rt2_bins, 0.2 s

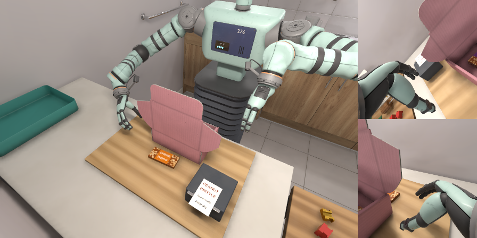R 557 -188 87, -6 70 -71, 99 15 6, 65, tips 13 1 105, 17 78 106, 4 78 106. L 455 207 209, 0 0 -100, -100 0 0, 69, tips 13 1 105, 18 -80 105, 4 -80 105. Base. Camera 940 244 600, -64 -38 -67, -53 85 2

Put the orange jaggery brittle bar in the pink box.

0 153 148 112 151 127 132 50 128 128 128 128 128 128 128 128 128 128 128 128 128 128 128 37 128 128 128 128 128 128 128 128 128 128 128 128
